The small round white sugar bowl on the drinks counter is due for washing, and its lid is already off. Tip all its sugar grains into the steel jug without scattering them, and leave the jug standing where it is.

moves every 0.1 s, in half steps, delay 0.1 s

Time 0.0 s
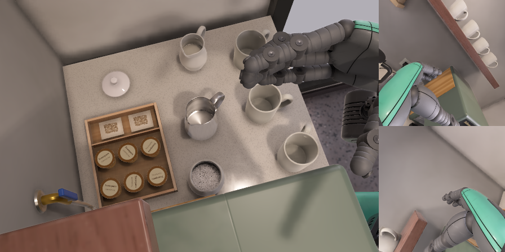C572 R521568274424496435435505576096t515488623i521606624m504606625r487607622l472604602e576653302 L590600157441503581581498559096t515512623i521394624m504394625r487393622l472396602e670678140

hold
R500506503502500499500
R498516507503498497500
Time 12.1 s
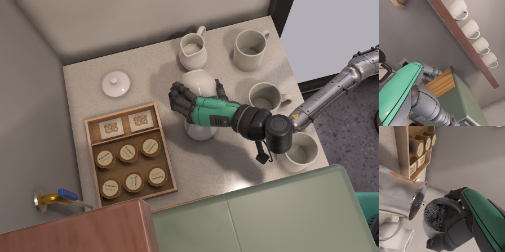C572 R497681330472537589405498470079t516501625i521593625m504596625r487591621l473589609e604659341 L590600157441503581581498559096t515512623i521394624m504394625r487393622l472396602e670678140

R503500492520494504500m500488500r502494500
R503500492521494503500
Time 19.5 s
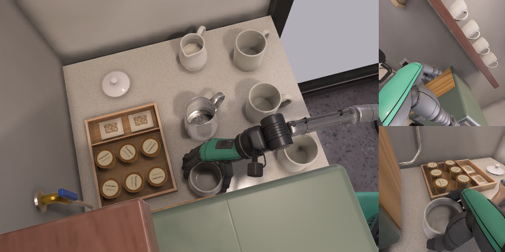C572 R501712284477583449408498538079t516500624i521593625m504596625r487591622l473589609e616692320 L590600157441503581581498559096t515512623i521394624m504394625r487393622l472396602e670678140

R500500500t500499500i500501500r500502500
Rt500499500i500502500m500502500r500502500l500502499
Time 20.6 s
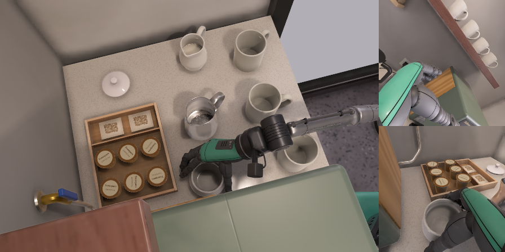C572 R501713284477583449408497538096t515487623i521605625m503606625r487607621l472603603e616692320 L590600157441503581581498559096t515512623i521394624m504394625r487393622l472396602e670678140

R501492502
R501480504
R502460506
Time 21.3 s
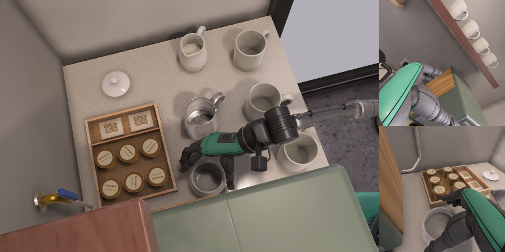C572 R502704285477583449408497538096t515487623i521605625m504606625r487607622l472604602e614689322 L590600157441503581581498559096t515512623i521394624m504394625r487393622l472396602e670678140

R515412511
R515430508
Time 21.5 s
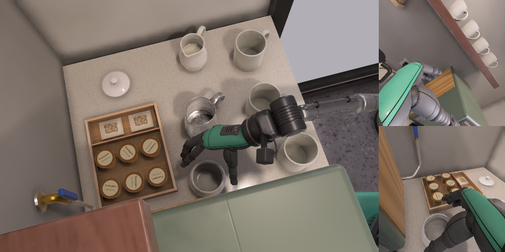C572 R503692287477583449408497538096t515487623i521605625m504606625r487607622l472604602e613687324 L590600157441503581581498559096t515512623i521394624m504394625r487393622l472396602e670678140

R514450504
R510472502
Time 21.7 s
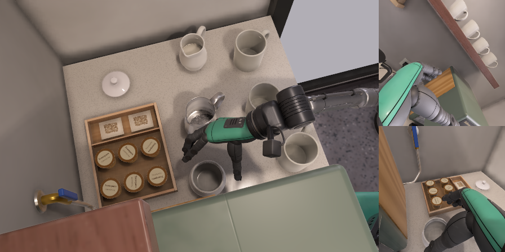C572 R505684288477583449408497538096t515487623i521605625m504606625r487607622l472604602e611685325 L590600157441503581581498559096t515512623i521394624m504394625r487393622l472396602e670678140

R504488502
hold
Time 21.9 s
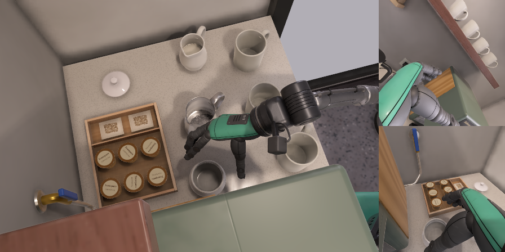C572 R506681288477583450408497538096t515487623i521605625m504606625r487607622l472604602e611685326 L590600157441503581581498559096t515512623i521394624m504394625r487393622l472396602e670678140

hold
hold
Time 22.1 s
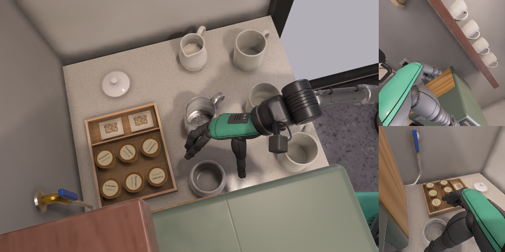C572 R506681288477583449408497538096t515487623i521605625m504606625r487607622l472604602e611684326 L590600157441503581581498559096t515512623i521394624m504394625r487393622l472396602e670678140

hold
hold
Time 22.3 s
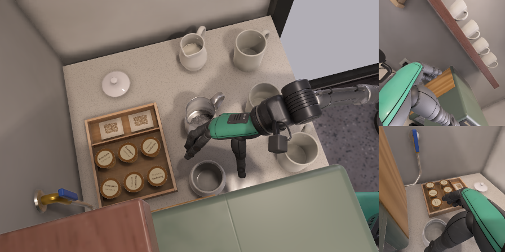C572 R506681288477583449408497538096t515487623i521605625m504606625r487607622l472604602e610684326 L590600157441503581581498559096t515512623i521394624m504394625r487393622l472396602e670678140

hold
hold
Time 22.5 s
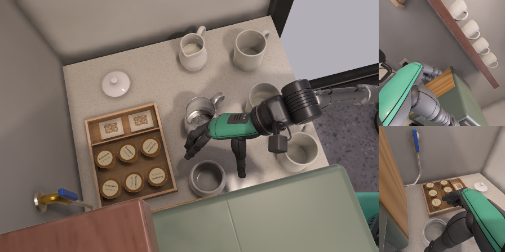C572 R506681288477583449408497538096t515487623i521605625m504606625r487607622l472604602e610684326 L590600157441503581581498559096t515512623i521394624m504394625r487393622l472396602e670678140

hold
hold
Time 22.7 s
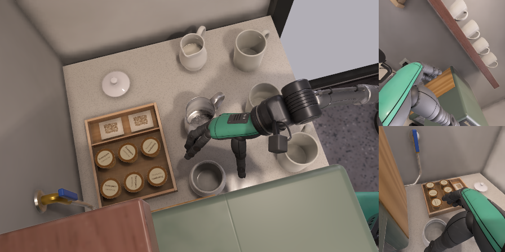C572 R506681288477583449408497538096t515487623i521605625m504606625r487607622l472604602e610685326 L590600157441503581581498559096t515512623i521394624m504394625r487393622l472396602e670678140

hold
hold
hold
R500498500
done
